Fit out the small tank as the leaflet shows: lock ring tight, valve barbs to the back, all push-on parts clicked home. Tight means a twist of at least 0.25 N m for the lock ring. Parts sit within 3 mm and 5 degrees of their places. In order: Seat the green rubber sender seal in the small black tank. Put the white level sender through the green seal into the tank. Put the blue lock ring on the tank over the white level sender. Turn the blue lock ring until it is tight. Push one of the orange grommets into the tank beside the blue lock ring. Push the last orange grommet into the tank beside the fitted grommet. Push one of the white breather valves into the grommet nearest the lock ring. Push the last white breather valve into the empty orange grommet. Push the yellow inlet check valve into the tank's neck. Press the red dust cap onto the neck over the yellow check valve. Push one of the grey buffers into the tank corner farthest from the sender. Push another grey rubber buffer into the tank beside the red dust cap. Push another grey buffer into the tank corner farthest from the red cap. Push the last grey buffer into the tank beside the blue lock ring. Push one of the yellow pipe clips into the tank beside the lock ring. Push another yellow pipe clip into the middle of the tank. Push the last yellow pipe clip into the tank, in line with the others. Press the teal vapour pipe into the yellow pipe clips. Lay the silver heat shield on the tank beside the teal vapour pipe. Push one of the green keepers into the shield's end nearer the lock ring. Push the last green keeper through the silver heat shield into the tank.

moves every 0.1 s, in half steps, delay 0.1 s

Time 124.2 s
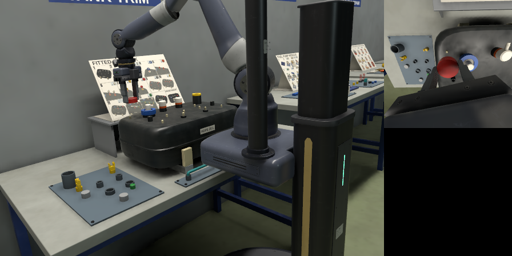C515 R439547547499600501555500583049e507452512

R581476571500510498500
R581478571500510498500
R579482571502508500500
R579484571502508500500
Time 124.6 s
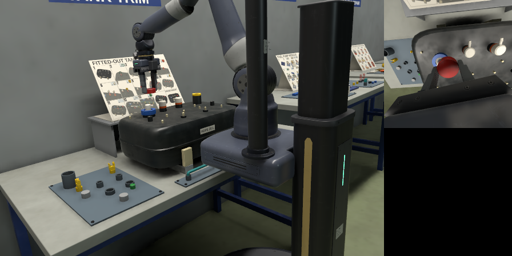C515 R454543560500600500560500580049e517449515

R581486571500510500500
R581490571500510498500
R581492571502510498500
R581494573502510498500
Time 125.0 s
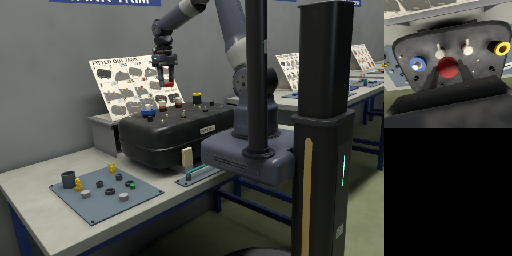C515 R473539578499600500566500575049e525447518

R579498571500508500500
R581506571500508500500
R579516569500510500500
R571530563502510500500
